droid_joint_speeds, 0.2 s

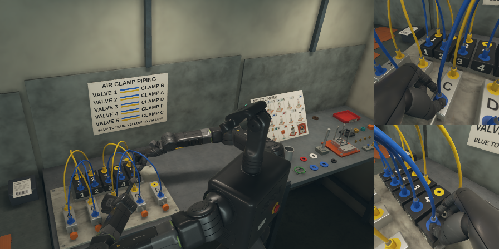R joints 72 31 -83 83 61 -37 66, 585 -20 92, -3 56 -82, 100 9 2, 0, tips 14 38 123, 17 60 125, 6 46 63, -10 43 56, -22 42 50. L joints 65 59 -86 117 25 -49 111, 490 176 70, 21 -50 -84, -94 -34 -3, 0, tips 18 -37 124, 16 -59 126, 7 -45 62, -10 -43 55, -22 -42 50. Torso joints 334. Base. Camera -344 805 1110, 52 -68 -52, -77 -63 5

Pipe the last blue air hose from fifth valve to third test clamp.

[0.00, 0.00, -0.03, 0.00, -0.01, 0.03, 0.02, 1.00, 0.000, 0.000, 0.000, 0.000, 0.000, 0.000, 0.000, 0.000, 0.000, 0.000, 0.000, 0.000, 0.000, 0.000, 0.000, 0.00, 0.00, 0.00, 0.01, 0.00, 0.00, 0.00, 1.00, 0.000, 0.000, 0.000, 0.000, 0.000, 0.000, 0.000, 0.000, 0.000, 0.000, 0.000, 0.000, 0.000, 0.000, 0.000, 0.000, 0.000, 0.000, 0.00]
